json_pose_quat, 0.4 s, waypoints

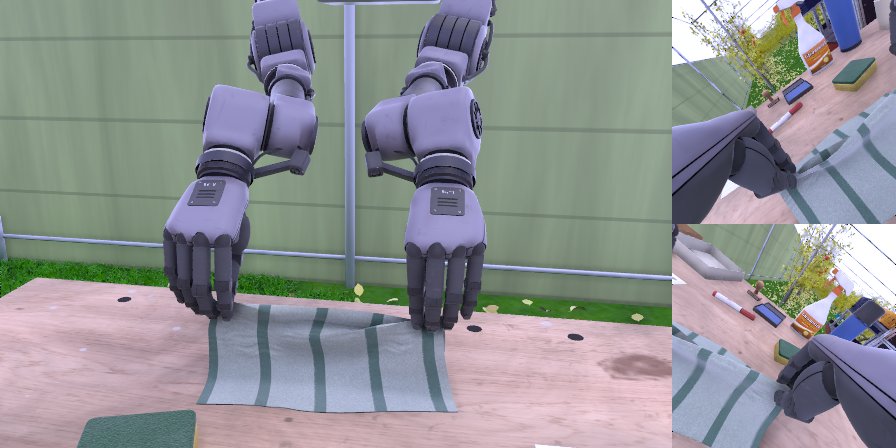R 715 -108 77, 12 1 -99, 99 -1 12, 0, tips 16 43 122, 21 55 125, 5 54 125, -11 50 122, -29 52 109. L 717 103 77, 12 -2 -99, -99 1 -12, 0, tips 13 -33 126, 20 -46 124, 5 -47 126, -11 -47 122, -28 -48 109. Base. Camera 1323 104 359, -95 -14 -29, -14 99 -1
{"right": {"position": [0.715, -0.108, 0.077], "rotation": [0.041, 0.708, 0.703, 0.047], "gripper": 0.000, "thumb": [0.016, 0.043, 0.122], "index": [0.021, 0.055, 0.125], "middle": [0.005, 0.054, 0.125], "ring": [-0.011, 0.050, 0.122], "little": [-0.029, 0.052, 0.109]}, "left": {"position": [0.717, 0.103, 0.077], "rotation": [0.038, -0.701, 0.711, -0.049], "gripper": 0.000, "thumb": [0.013, -0.033, 0.126], "index": [0.020, -0.046, 0.124], "middle": [0.005, -0.047, 0.126], "ring": [-0.011, -0.047, 0.122], "little": [-0.028, -0.048, 0.109]}, "base": [0.000, 0.000, 0.000]}

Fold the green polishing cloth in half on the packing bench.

{"right": {"position": [0.764, -0.110, 0.121], "rotation": [0.102, 0.697, 0.697, 0.137], "thumb": [0.017, 0.053, 0.118], "index": [0.020, 0.048, 0.122], "middle": [0.005, 0.051, 0.123], "little": [-0.029, 0.053, 0.109]}, "left": {"position": [0.765, 0.103, 0.120], "rotation": [0.097, -0.690, 0.704, -0.136], "thumb": [0.017, -0.059, 0.117], "index": [0.019, -0.037, 0.120], "middle": [0.005, -0.041, 0.123], "ring": [-0.011, -0.048, 0.122], "little": [-0.029, -0.049, 0.109]}}
